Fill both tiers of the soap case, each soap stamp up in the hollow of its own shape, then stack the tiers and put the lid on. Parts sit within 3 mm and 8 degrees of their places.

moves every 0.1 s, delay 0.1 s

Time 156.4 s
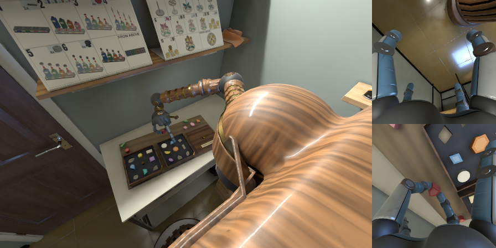C547 R459690409500600501422500437026t500478679i639500663m500523679r357500660e554583391 L385647128500600500568500573196t500610679i610500679m500390679r390500679e344594221 E453547

R533500453499511500500e531501491
R533500453499510500500
R532500454499510500500
R532500453499511499500
R532500454499511499500e526503488
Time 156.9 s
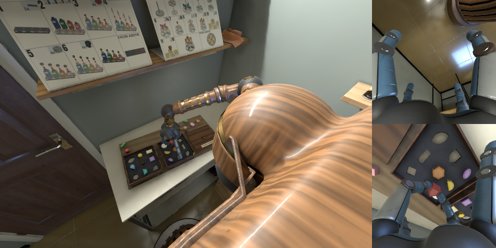C547 R477690383499600501411499455026t500478679i639500663m500523679r357500660e574584385 L385648128500600500568500573196t500610679i610500679m500390679r390500679e344594221 E453547

R528503460499509499500e521505489
R522505469499507499500
R514508479499504500500
R509511488499502500500
R504513495499501499500
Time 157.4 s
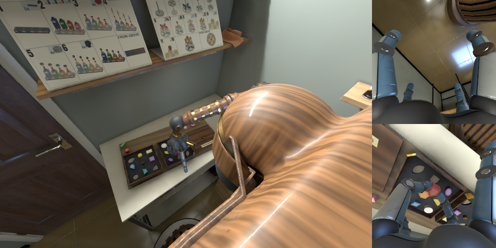C547 R488693366499600501405499468026t500478679i639500663m500523679r357500660e587588378 L385647128500600500568500573196t500610679i610500679m500390679r390500679e344594222 E453547

R501514499
R500512499
R501508499
R501504499
R501502499
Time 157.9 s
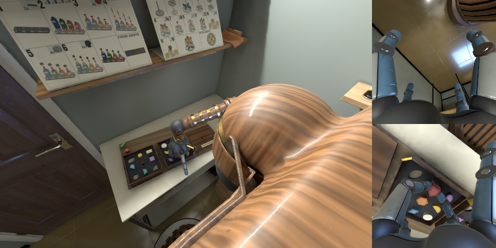C547 R489700366500600500405500468026t500478679i639500663m500523679r357500660e586593377 L385647128500600500568500573196t500610679i610500679m500390679r390500679e344594221 E453547

hold
hold
hold
R500501499500501500500
R500503499
R500505499
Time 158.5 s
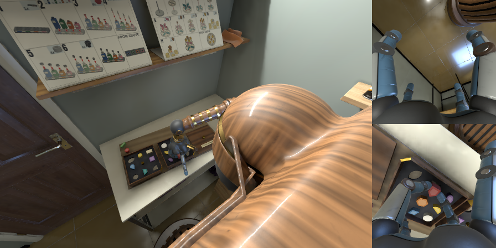C547 R489701366500600500405500469026t500478679i639500663m500523679r357500660e586593377 L385647128500600500568500573196t500610679i610500679m500390679r390500679e344594222 E453547

R500505499
R501504500
R501504500
hold
hold
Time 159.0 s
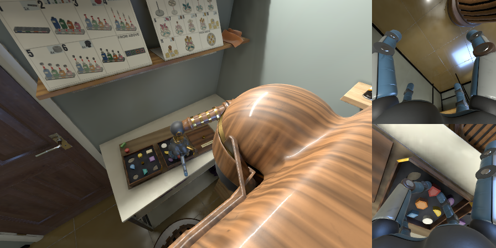C547 R489703366500600500405500469026t500478679i639500663m500523679r357500660e586595377 L385647128500600500568500573196t500610679i610500679m500390679r390500679e344594221 E453547

hold
Rt500501500i502500498m500499499
Rt500499500i501500500m500499500
Rm500501500
R501496499t500498500i501500499m500502500
R501486499t500498500m500503500
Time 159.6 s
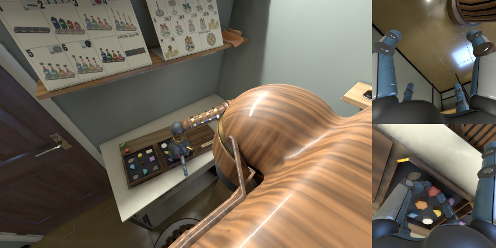C547 R489703366500600500405500469028t500477679i639500664m500524680r357500660e586595377 L385647128500600500568500573196t500610679i610500679m500390679r390500679e344594221 E453547

R501478500501499500500t500497500i501500500m500504500
R501480504500498501500t500492500i503500497m500508500r499500499
R504486510500497500500t500491500i504500496m500509500r498500498
R508490522500494500500i505500496
R511493534500490500500i505500496m500503500r497500497
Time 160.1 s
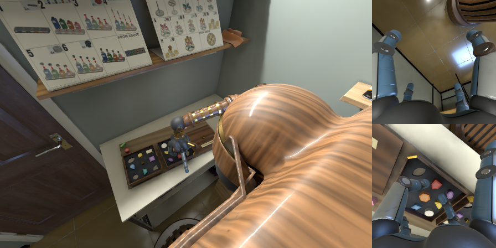C547 R490695368500600500406500466044t500468679i639500664m500532679r357500661e588589378 L385648128500600500568500573196t500610679i610500679m500390679r390500679e344594222 E453547

R516496547500487500500i505500496r496500496e506475501
R519499556500485500500i504500496r495500496e505476501
R520499560500484500500i503500497e502482501
R519499559500484500500i503500497r497500497e501488501
R519499559500484500500i505500496e499490502
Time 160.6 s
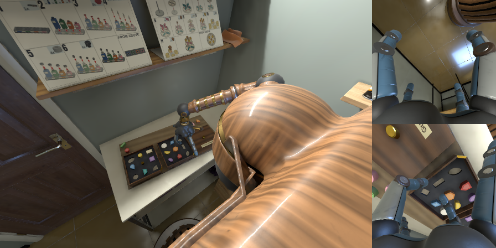C547 R498693395500600500418500443050t500466679i642500661m500535679r355500658e590577378 L385648128500600500568500573196t500610679i610500679m500390679r390500679e344594221 E453547

R520499559501484500500e494495504
R520499559501484500500i503500497e492498505
R519499557501484501500e491502505
R516501549501486500500
R513504539502489500500
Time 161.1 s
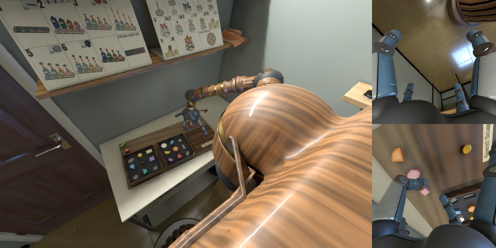C547 R509693428499600499439499420050t500466679i646500657m500535679r354500657e588574379 L385647128500600500568500573196t500610679i610500679m500390679r390500679e344594221 E453547

R508507524502493500500
R505508513502496500500
R502507504
R501505500
hold
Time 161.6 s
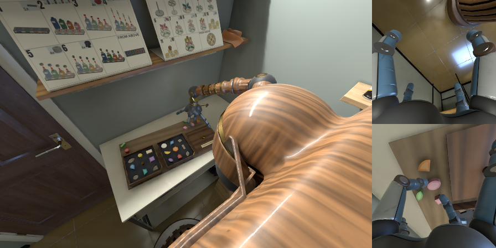C547 R513698442499600500450499413050t500466679i646500657m500535679r354500657e585580380 L385648128500600500568500573196t500610679i610500679m500390679r390500679e344594221 E453547

hold
hold
hold
R500499498
R499498497
hold
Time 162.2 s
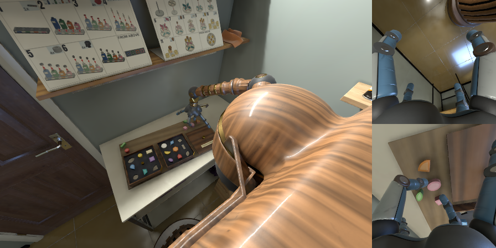C547 R513698442499600500450500413050t500466679i646500657m500535679r354500657e584580381 L385648128500600500568500573196t500610679i610500679m500390679r390500679e344594221 E453547

hold
R500499499
hold
R500501499t500503500m500496500
R500509499t500506500m500494500e492505504
R500517499500499500500m500494500
R500515499t500506500m500494500
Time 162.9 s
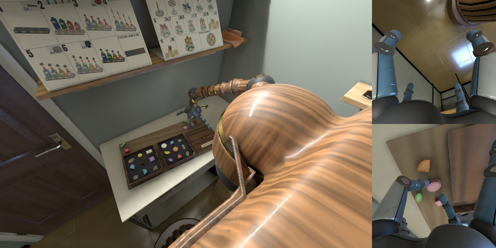C547 R513701442499600500450500413041t500470679i646500657m500531679r354500657e584581381 L385648128500600500568500573196t500610679i610500679m500390679r390500679e344594221 E453547

R501509499t500506500m500494500
Rt500506500m500494500
Rt500506499m500493499
Rt500502499i499500501m500497498r501500501
R500499499i497500502r502500502
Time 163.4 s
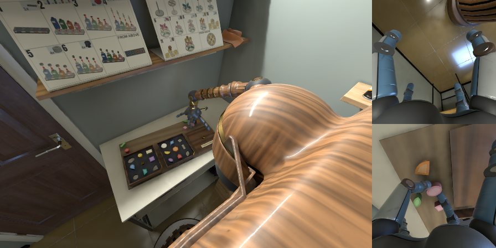C547 R513705441499600500451500413029t500476680i646500657m500525680r354500657e583584381 L385648128500600500568500573196t500610679i610500679m500390679r390500679e344594221 E453547

Rt500501499i497500503r503500503
Ri497500502r503500503
hold
Ri498500501r501500500
hold
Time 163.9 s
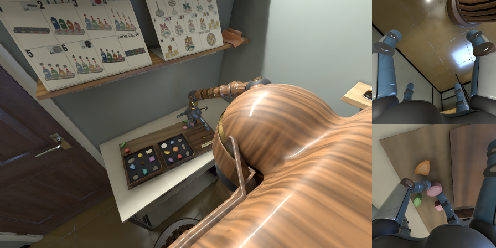C547 R513705441499600500451500413030t500476679i642500661m500525679r357500661e583584381 L385648128500600500568500573196t500610679i610500679m500390679r390500679e344594221 E453547

R500492499
R500483499
R501475499
R500473497e503483501
R496479495499502500500e498485503
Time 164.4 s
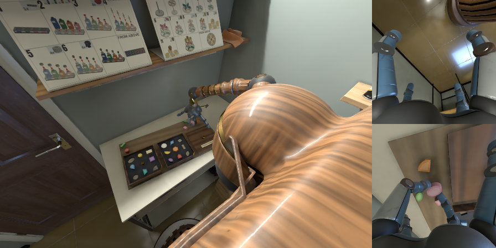C547 R513697441499600501451500413030t500476679i641500661m500525679r363500665e584580380 L385647128500600500568500573196t500610679i610500679m500390679r390500679e344594221 E453547

R491486492499504500500e496492503
R481491485500507500500e493496504
R471494477500511500500e487497507
R461495469500515500500
R454495463500518500500
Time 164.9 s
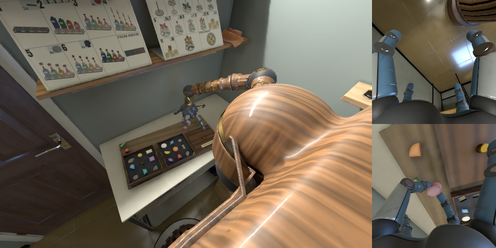C547 R500691431499600500436500424030t500476679i641500661m500525679r363500665e581574383 L385647128500600500568500573196t500610679i610500679m500390679r390500679e344594221 E453547

R451496461500519500500e475502511
R452499461499520500500e470504512
R452500461499520500500e467506512
R451499461500519500500
R451499461500519500500
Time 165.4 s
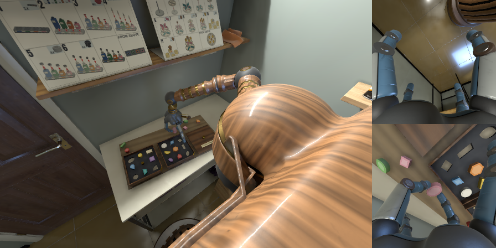C547 R475690412500600500413500450030t500476679i641500661m500525679r363500665e569575388 L385647128500600500568500573196t500610679i610500679m500390679r390500679e344594221 E453547

R452499461499519501500e461511509
R452499462499519501500
R452499461500519500500
R452499461500519500500
R452499462500519501500e453513502
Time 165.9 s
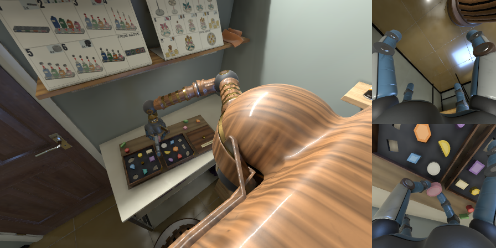C547 R448690391500600500401500485030t500476679i641500661m500525679r363500665e548581392 L385647128500600500568500573196t500610679i610500679m500390679r390500679e344594221 E453547

R453500462500519501500e452511500
R452499462500519501500e451514497
R452500462500519501500e449515494
R454502462500519500500
R460502467500516501500
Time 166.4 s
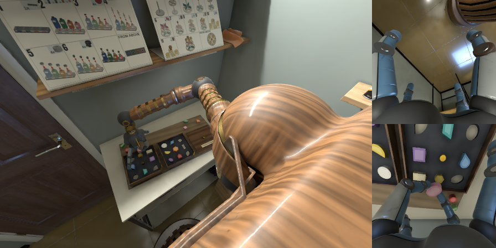C547 R421691370500600500403500523030t500476679i641500661m500525679r363500665e521589392 L385647128500600500568500573196t500610679i610500679m500390679r390500679e345594221 E453547

R469503474500513501500
R480504484500509501500e475508492
R490506491500504501500e484504495
R497509496500501501500
R501512500
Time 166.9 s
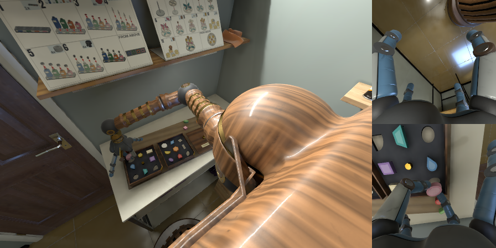C547 R407693360500600500409500541030t500476679i641500661m500525679r363500665e505595387 L385648128500600500568500573196t500610679i610500679m500390679r390500679e345594221 E453547

R502511501
R501508500
R501505500
hold
R502500500500501500500
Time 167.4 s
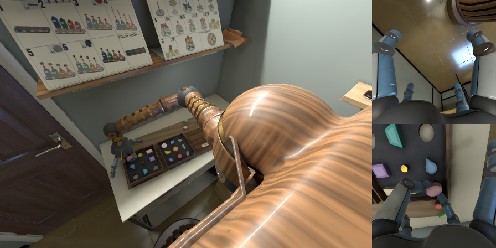C547 R407699360500600500409500541030t500476679i641500661m500525679r363500665e504598386 L385647128500600500568500573196t500610679i610500679m500390679r390500679e345594221 E453547

hold
hold
R501499500
hold
hold
R502499500
R503500501
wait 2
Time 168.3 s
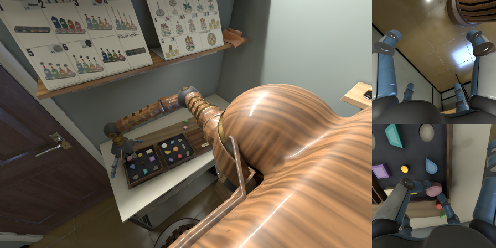C547 R408699360500600500409500542030t500476679i641500661m500525679r363500665e504598386 L385647128500600500568500573196t500610679i610500679m500390679r390500679e345594221 E453547

R501499500
hold
R501500500
R501502500
R501504500500501500500
R502505500
R502505500
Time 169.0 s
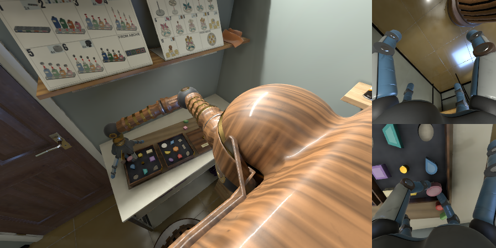C547 R408700360500600500409500542030t500476679i641500661m500525679r363500665e504599386 L385647128500600500568500573196t500610679i610500679m500390679r390500679e345594221 E453547

R501504500
R501503500
hold
hold
hold
Rt500501499m499499500r497500498
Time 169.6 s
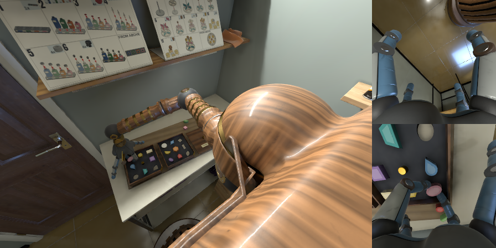C547 R408702360500600500409500542029t500475680i641500661m501524679r363500665e504600386 L385648128500600500568500573196t500610679i610500679m500390679r390500679e345594221 E453547

R501501500500499500500t500501500m500501500r499500500
R501500500t500499500
R502497500t500498500m500503500
R501487500m500504500e498491502
R499477503500499500500t500497500m500504500e496486503
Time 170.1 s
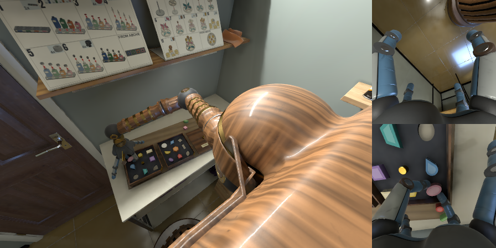C547 R408700360500600500409500541034t500473680i641500661m501526678r363500665e504599386 L385648128500600500568500573196t500610679i610500679m500390679r390500679e345594221 E453547

R489478518500493500500t500493499i502500499m499507500r496500497e492484502
R479486534500487500500i503500498r494500495
R473499542500485500500i503500498r494500495
R475510539500486500500t500499500i502500498r495500495
R486510523500491500500
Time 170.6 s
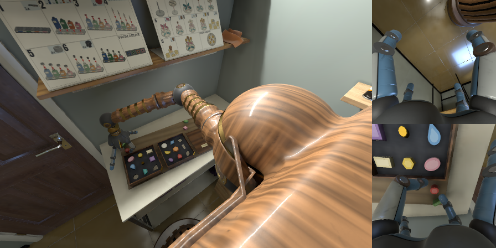C547 R397695375500600500403500523047t500466679i645500658m500533678r357500660e499594386 L385648128500600500568500573196t500610679i610500679m500390679r390500679e345594221 E453547

R496506507r497500497e493500497
Rr497500497e497499499
Rt500501500r497500497
Rr497500497
R502500501r497500497
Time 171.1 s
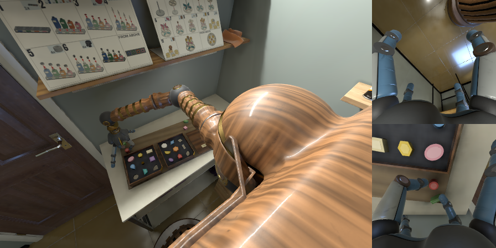C547 R395698379500600500402500518047t500467679i646500658m500533678r360500663e495595384 L385648128500600500568500573196t500610679i610500679m500390679r390500679e345594221 E453547

Rr494500494
hold
R501505500t500505500m500496500
R502514500
R502517499t500505500m500496500
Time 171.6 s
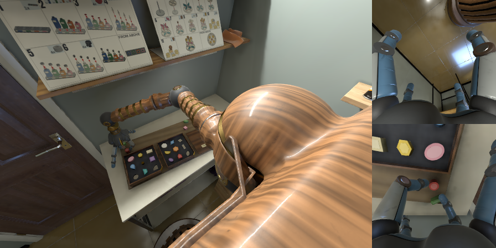C547 R395700379500600500402500518042t500470679i646500658m500531679r360500663e495596384 L385648128500600500568500573196t500610679i610500679m500390679r390500679e345594221 E453547

R501513499t500505500m500496500
R501506500t500505500m500496500
R501501500t500505500m500496500
Rt500505500m500495500
Rt500505500m500495500
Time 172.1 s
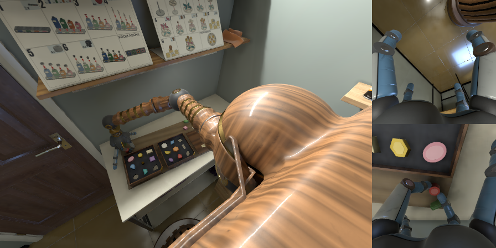C547 R395705379500600500402500518029t500477679i646500658m500526679r360500663e494599382 L385648128500600500568500573196t500610679i610500679m500390679r390500679e345594221 E453547

Rt500501499i500500501m500499499
Ri498500502r495500496
Ri497500503r496500496
Ri497500503r497500497
hold
R502495500i499500501
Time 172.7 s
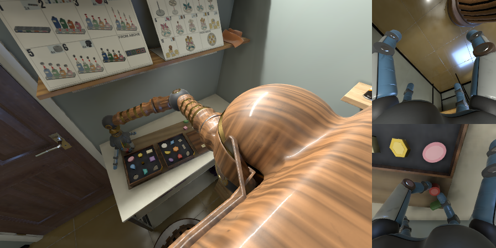C547 R395705379500600500402500518028t500478679i643500660m500526679r360500663e494599382 L385648128500600500568500573196t500610679i610500679m500390679r390500679e345594221 E453547

R502489500i500500499
R501481500e499489503
R501473500e499484504
R503473497e501486504
R506480494
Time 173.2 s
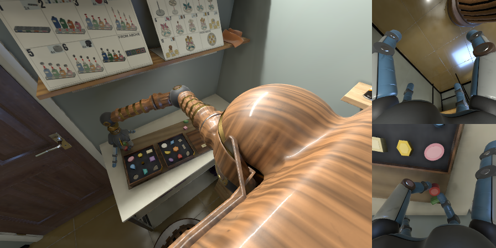C547 R395697379500600500402500518028t500478679i638500664m500526679r361500664e495595384 L385648128500600500568500573196t500610679i610500679m500390679r390500679e345594221 E453547

R511488484500501500500
R517492472500503500500
R525496460500503500500r496500496e513501504
R531498450499504500500e514501504
R534499444499504500500e513504503
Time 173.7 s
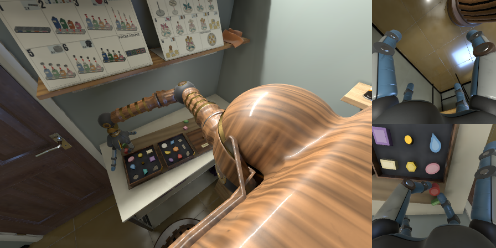C547 R402690366499600501402499521028t500478679i638500665m500526679r361500664e502592387 L385648128500600500568500573196t500610679i610500679m500390679r390500679e345594221 E453547

R535500442499504499500e510507501
R533501447499504499500e506509499
R527501456499503499500e502509498
R520505467499502499500e500509498
R512508480
